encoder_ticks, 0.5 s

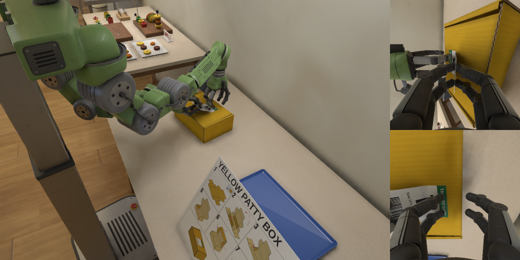R joints -18 30 47 28 50 -134 68, 610 -24 906, -1 0 -100, 100 0 -1, 41, tips 18 -28 146, 18 29 147, -18 29 146, -18 -30 146. L joints -47 -32 54 93 -16 -84 69, 496 -23 930, 85 -1 -53, -53 0 -85, 0, tips 18 6 146, 18 -6 147, -18 -6 146, -18 5 146. Torso joints 672. Base. Camera -75 -823 1618, 44 63 -65, 82 -57 0
1843,2390,2585,2369,2619,519,2823,41,18,-28,146,18,29,147,-18,29,146,-18,-30,146,1511,1679,2658,3101,1863,1087,2838,0,18,6,146,18,-6,147,-18,-6,146,-18,5,146,672,0,0,2048

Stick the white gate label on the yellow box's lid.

1844,2380,2578,2382,2609,535,2813,43,19,-29,147,18,29,147,-18,29,146,-18,-27,148,1523,1691,2668,3094,1877,1080,2820,13,18,18,146,18,-17,147,-18,-16,146,-18,18,146,671,0,0,2048
